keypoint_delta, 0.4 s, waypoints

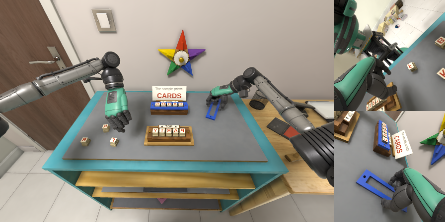R 248 448 510, 0 100 2, -89 -1 45, 27, tips 15 17 124, 15 74 125, 6 43 74, -10 40 66, -21 39 59. L -163 369 319, 23 97 2, 2 -2 100, 20, tips 15 -22 124, 15 -72 126, 6 -43 74, -10 -40 66, -21 -39 60. Base. Head 1 36. Camera 474, 0 69 73, 100 0 0

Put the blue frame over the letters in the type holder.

R496492494483500510513500496t501514498i502489498m500500494r500500495l500500496 L499500500502500505502500496t500500500i501500500m500500499r500500500l500500500 B499500500 E500499
